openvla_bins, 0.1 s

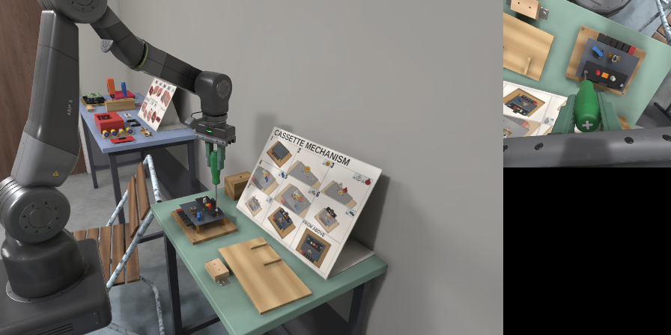R -105 -10 996, -3 91 41, -84 -25 49, 27. Camera 607, 2 -92 -40

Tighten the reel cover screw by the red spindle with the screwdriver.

128 128 128 129 88 110 37
